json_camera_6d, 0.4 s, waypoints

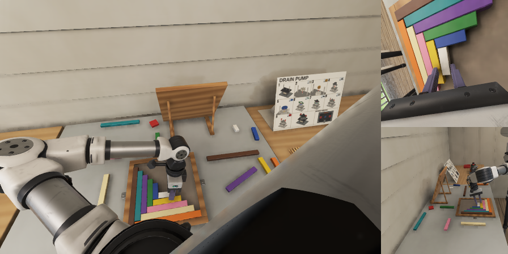R -76 261 609, -16 86 48, -16 -50 85, 30. Base. Camera 658, 0 -68 -73
{"arm": {"position": [-0.076, 0.261, 0.609], "rotation": [-0.974, -0.060, -0.216, -0.158, -0.504, 0.849], "gripper": 0.030}, "base": [0.000, 0.000, 0.000]}

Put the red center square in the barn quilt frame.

{"arm": {"position": [-0.082, 0.232, 0.601], "rotation": [-0.973, -0.044, -0.228, -0.174, -0.517, 0.838], "gripper": 0.060}, "base": [0.000, 0.000, 0.000]}
